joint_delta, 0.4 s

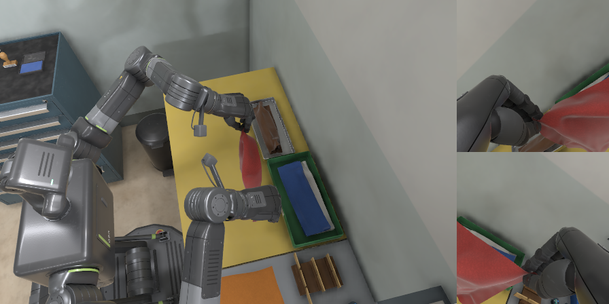R joints 120 36 -80 102 -107 86 -111, 542 -103 324, 16 11 -98, 99 -2 15, 0, tips 14 40 124, 23 48 125, 4 47 125, -13 46 122, -28 49 109. L joints 121 35 -77 99 71 -91 58, 546 121 350, 19 2 -98, -98 6 -19, 0, tips 12 -41 124, 22 -52 126, 4 -48 125, -12 -47 122, -28 -49 109. Torso joints 210. Base. Camera 431 -357 1037, 7 51 -86, 97 -23 -6

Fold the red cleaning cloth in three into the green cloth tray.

R534473486473496546467500t502516494i497490496m501497499r500500500l500500500 L493493498497496495527500t504485494i498513496m500503499r500500500l501500500 B500500500
